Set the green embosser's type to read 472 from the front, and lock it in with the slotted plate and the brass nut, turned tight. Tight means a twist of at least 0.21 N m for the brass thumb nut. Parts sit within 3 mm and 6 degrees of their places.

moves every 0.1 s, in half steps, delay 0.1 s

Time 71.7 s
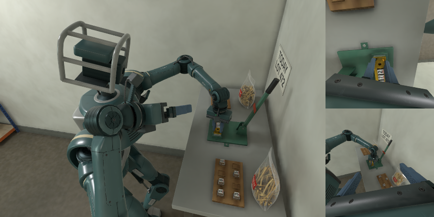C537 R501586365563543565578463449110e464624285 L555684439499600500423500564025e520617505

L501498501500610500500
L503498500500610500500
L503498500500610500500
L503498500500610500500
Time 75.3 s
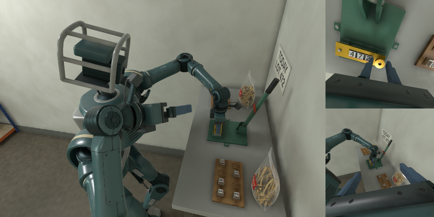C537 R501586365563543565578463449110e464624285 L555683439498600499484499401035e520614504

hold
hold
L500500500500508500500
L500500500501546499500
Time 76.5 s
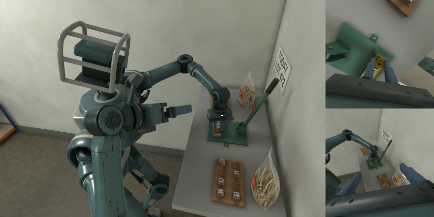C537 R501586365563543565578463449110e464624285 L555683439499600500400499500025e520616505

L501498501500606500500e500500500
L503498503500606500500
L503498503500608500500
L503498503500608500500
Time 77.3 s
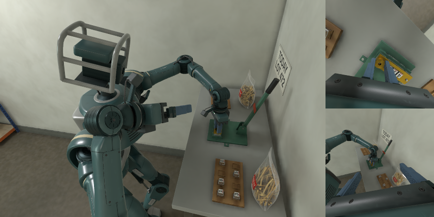C537 R501585365563543565578463449110e464624285 L555684439498600500489500599025e520617505

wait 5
L503496500
hold
hold
L503496500500514500500
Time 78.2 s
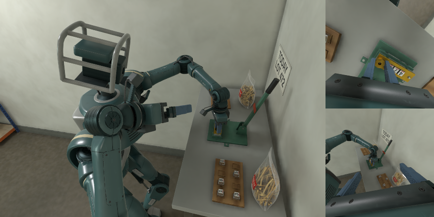C537 R501586365563543565578463449110e464624285 L555684439499600500496500600026e520617505

L503496500500526500500
L501496499500524500500
L500496500500518500500
L500496500500512500500
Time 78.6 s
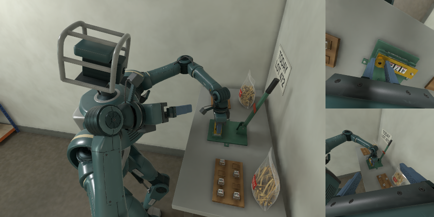C537 R501586365563543565578463449110e464624285 L555684439499600500508500600027e521618505

hold
hold
L500496500500500500516
hold
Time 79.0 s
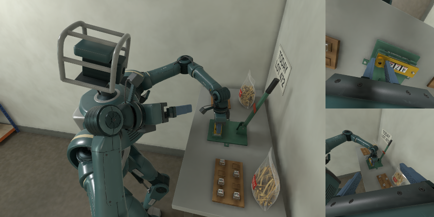C537 R501586365563543565578463449110e464624285 L555683439499600500513500599027e521618505

L500498500
hold
hold
L500496500
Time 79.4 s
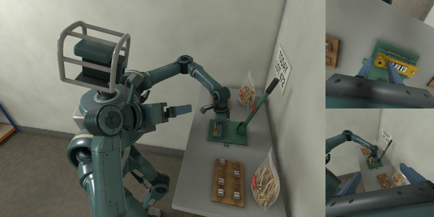C537 R501586365563543565578463449110e464624285 L555683439499600500513500599043e520618505

L499486501
L497466500
L496446502
L487432505
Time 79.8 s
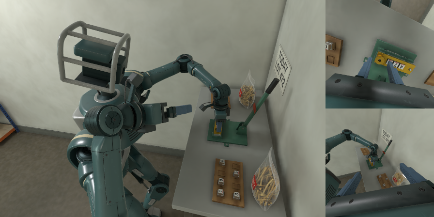C537 R501586365563543565578463449110e464624285 L555679439499600500513500599043e520616505

L475428507
L462440512
L455460513
L461480513500500500500
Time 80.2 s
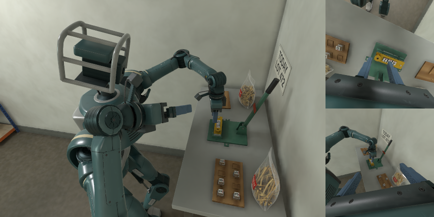C537 R501586365563543565578463449110e464624285 L550665441499600500513501599043e517610508

L471494508
L485500505
L496500502
hold
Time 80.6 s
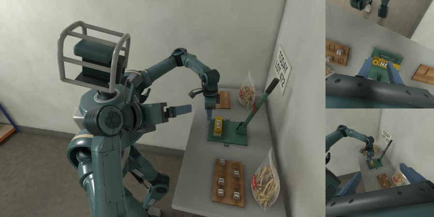C537 R501586365563543565578463449110e464624285 L543662443499600499513501599043e515609512

hold
L500500500
hold
hold
hold
hold
L499502501
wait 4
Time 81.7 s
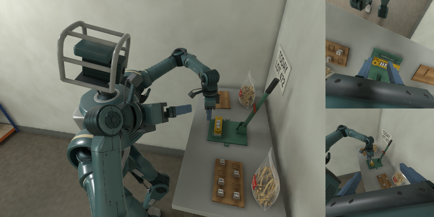C537 R501586365563543565578463449110e464624285 L543662443499600500513501599043e515610512

hold
hold
hold
hold
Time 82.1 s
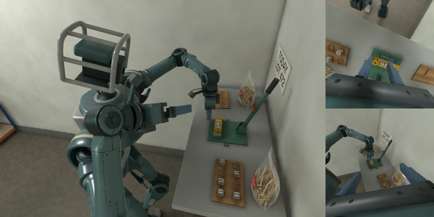C537 R501586365563543565578463449110e464624285 L543662443499600500513501599043e515610512

hold
hold
hold
hold
